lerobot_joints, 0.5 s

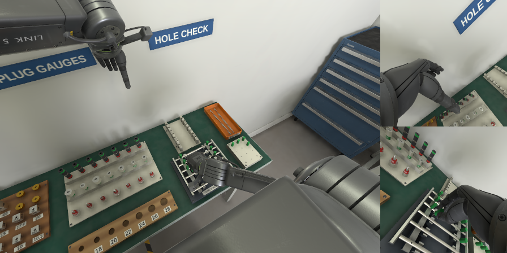R joints -12 41 -32 127 -6 -63 52, 366 -185 921, 7 0 -100, 100 2 7, 5, tips 11 30 105, 18 48 105, 3 47 106, -8 34 55, -18 33 50. L joints 120 5 -110 84 -95 69 -99, 562 -64 1278, 0 0 -100, -100 0 0, 81, tips 13 10 103, 18 -89 104, 3 -90 105, -11 -90 102, -24 -88 86. Torso joints 893. Base. Head -29 52. Camera 120 -37 1556, 54 -30 -79, -48 -88 0
{"right_j1.pos": -12.4, "right_j2.pos": 40.6, "right_j3.pos": -32.2, "right_j4.pos": 126.7, "right_j5.pos": -5.9, "right_j6.pos": -63.5, "right_j7.pos": 51.6, "right_grip.pos": 7, "right_thumb_x.pos": 11.5, "right_thumb_y.pos": 29.7, "right_thumb_z.pos": 104.6, "right_index_x.pos": 18.2, "right_index_y.pos": 47.8, "right_index_z.pos": 105.5, "right_middle_x.pos": 3.5, "right_middle_y.pos": 47.4, "right_middle_z.pos": 105.8, "right_ring_x.pos": -8.0, "right_ring_y.pos": 33.9, "right_ring_z.pos": 55.4, "right_little_x.pos": -18.2, "right_little_y.pos": 33.3, "right_little_z.pos": 49.6, "left_j1.pos": 120.2, "left_j2.pos": 5.4, "left_j3.pos": -110.1, "left_j4.pos": 84.3, "left_j5.pos": -95.1, "left_j6.pos": 68.9, "left_j7.pos": -98.9, "left_grip.pos": 100, "left_thumb_x.pos": 12.7, "left_thumb_y.pos": 10.3, "left_thumb_z.pos": 103.3, "left_index_x.pos": 17.7, "left_index_y.pos": -89.0, "left_index_z.pos": 104.2, "left_middle_x.pos": 3.3, "left_middle_y.pos": -89.5, "left_middle_z.pos": 105.2, "left_ring_x.pos": -10.5, "left_ring_y.pos": -90.1, "left_ring_z.pos": 102.1, "left_little_x.pos": -23.7, "left_little_y.pos": -87.9, "left_little_z.pos": 85.7, "t1.pos": 892.7, "forward.pos": 0.0, "left.pos": 0.0, "turn_left.pos": 0.0, "pan.pos": -28.6, "tilt.pos": 51.6}

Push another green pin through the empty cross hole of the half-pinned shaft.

{"right_j1.pos": -12.0, "right_j2.pos": 39.9, "right_j3.pos": -32.7, "right_j4.pos": 126.0, "right_j5.pos": -6.3, "right_j6.pos": -63.3, "right_j7.pos": 51.6, "right_grip.pos": 0, "right_thumb_x.pos": 13.0, "right_thumb_y.pos": 36.7, "right_thumb_z.pos": 102.7, "right_index_x.pos": 17.5, "right_index_y.pos": 41.9, "right_index_z.pos": 103.5, "right_middle_x.pos": 3.5, "right_middle_y.pos": 46.3, "right_middle_z.pos": 105.4, "right_ring_x.pos": -8.1, "right_ring_y.pos": 34.3, "right_ring_z.pos": 55.4, "right_little_x.pos": -18.0, "right_little_y.pos": 33.3, "right_little_z.pos": 49.2, "left_j1.pos": 120.2, "left_j2.pos": 5.4, "left_j3.pos": -110.1, "left_j4.pos": 84.4, "left_j5.pos": -95.1, "left_j6.pos": 68.9, "left_j7.pos": -98.9, "left_grip.pos": 100, "left_thumb_x.pos": 12.7, "left_thumb_y.pos": 10.3, "left_thumb_z.pos": 103.3, "left_index_x.pos": 17.7, "left_index_y.pos": -89.1, "left_index_z.pos": 104.2, "left_middle_x.pos": 3.3, "left_middle_y.pos": -89.6, "left_middle_z.pos": 105.2, "left_ring_x.pos": -10.5, "left_ring_y.pos": -90.1, "left_ring_z.pos": 102.1, "left_little_x.pos": -23.7, "left_little_y.pos": -87.9, "left_little_z.pos": 85.7, "t1.pos": 892.7, "forward.pos": -0.1, "left.pos": -0.1, "turn_left.pos": 0.0, "pan.pos": -28.6, "tilt.pos": 51.6}
